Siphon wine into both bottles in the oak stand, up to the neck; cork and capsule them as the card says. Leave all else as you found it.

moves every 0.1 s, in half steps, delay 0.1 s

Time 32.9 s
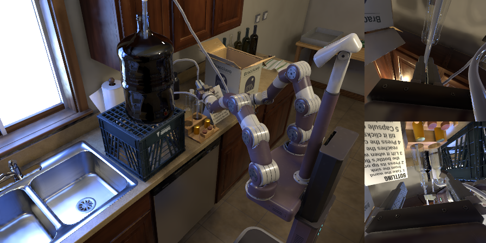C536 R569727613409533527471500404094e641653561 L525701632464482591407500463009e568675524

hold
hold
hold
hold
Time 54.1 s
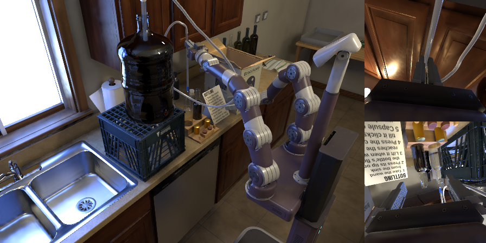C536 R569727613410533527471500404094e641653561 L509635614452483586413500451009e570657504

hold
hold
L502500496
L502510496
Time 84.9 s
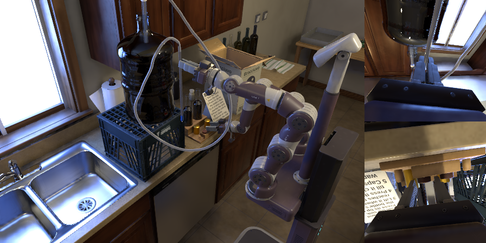C536 R542766609421534551446501416042e605680569 L502622519415483549450501414009e610649458

hold
hold
hold
R502498499501500502473
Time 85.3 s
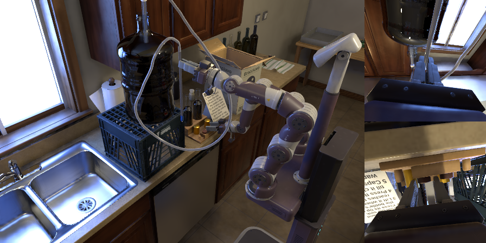C536 R542766609421534551446501416027e605680569 L502622519415483549450500414009e610649458

hold
R502494499
R503472500
R501450502
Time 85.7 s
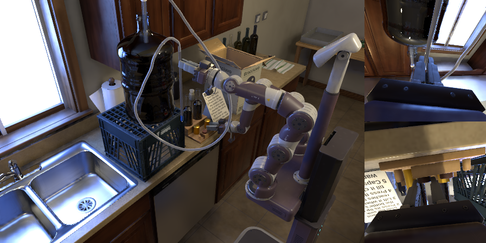C536 R542765609421534551446501416027e606679568 L502622519415483549450500414009e610649458

R497430510
R493414517500502500500
R490406524499504498500
R487400529500504500500
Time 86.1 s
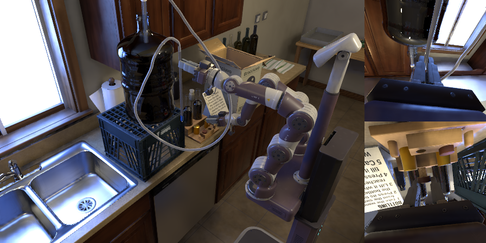C536 R541749612421534552445501416027e615667564 L502622519415483549450501414009e610649458

R486396532500504500500
R486394532500504500500
R488396531500504500500
R487398529500504500500
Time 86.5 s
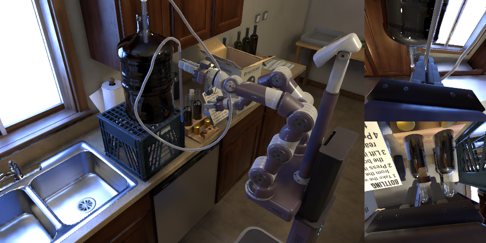C536 R537723620423534554443501418027e624657559 L502622519415483549450500414009e610649458

R481406531500504500500
R472418533
R463434534
R459450535
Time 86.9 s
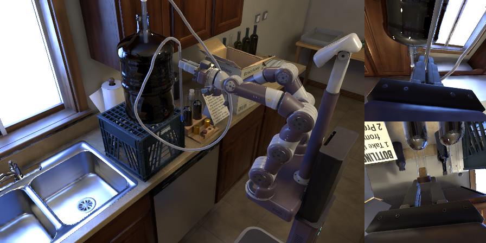C536 R532707626424535555441501419027e625655559 L502622519415483549450501414009e610649458

R459472532
R464490526
R481500514
R497500502
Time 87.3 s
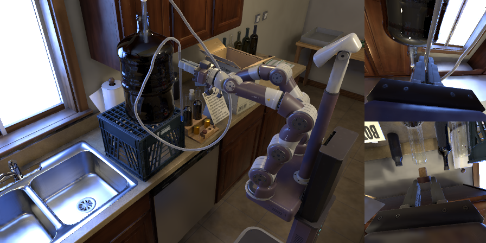C536 R523702633424535555441501419027e620658563 L502622520415483550450500414009e610649458

hold
hold
hold
hold
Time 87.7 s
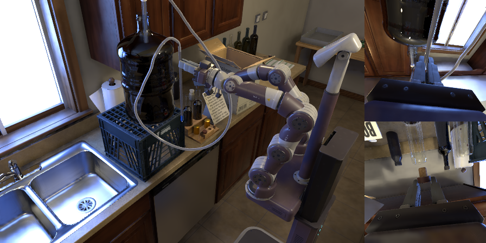C536 R524702633424534555441501419027e620658563 L502622519415483549450500414009e610649458

hold
hold
hold
hold
